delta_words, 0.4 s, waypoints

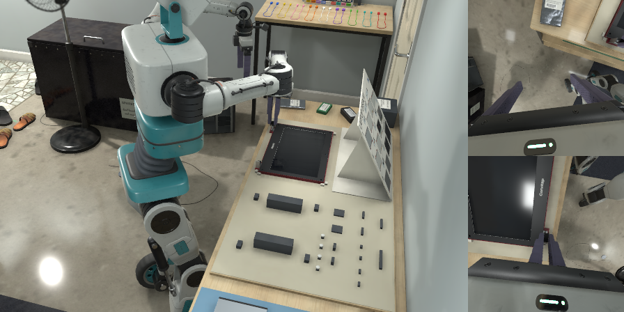R 166 943 1577, 0 100 0, -96 0 27, 12. L 52 854 1827, 0 100 0, 17 0 -98, 128. Base. Camera 1003, 1 58 82, 100 -1 0

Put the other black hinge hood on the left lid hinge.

R down 10 tipaway 0 close 3 L right 0 tipaway 0 B500500500
